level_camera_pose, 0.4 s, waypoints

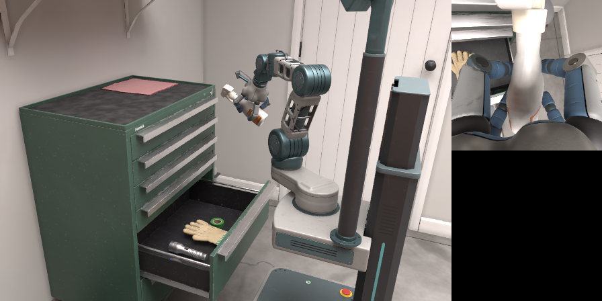R 104 466 1635, -22 83 51, 96 8 28, 61, tips 0 -32 155, 38 0 156, 0 48 157, -44 0 156. Camera 1006, 1 37 93, 100 -2 0
R526616659478583551596508528061t500500500i500500500m500500500r500500500

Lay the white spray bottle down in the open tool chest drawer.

R527641658492587548596495526046t501522491i456500475m508456480r528500490
